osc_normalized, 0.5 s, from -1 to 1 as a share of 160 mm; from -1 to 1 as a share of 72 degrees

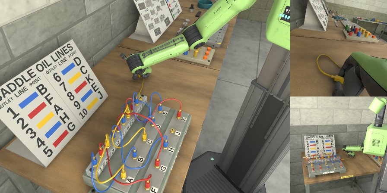R 298 -544 -4, 8 -39 -92, -98 -20 0, 6, tips 18 31 106, 18 61 108, 6 43 74, -10 40 66. Base. Camera 810 293 706, -42 -63 -65, -84 54 3

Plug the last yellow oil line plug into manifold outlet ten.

[0.000, 0.000, 0.000, 0.000, 0.000, 0.000, 1.00, 0.002, 0.028, -0.011, 0.003, -0.029, -0.015, 0.000, 0.000, -0.020, 0.000, 0.000, -0.011, 0.000, 0.000, 0.000]
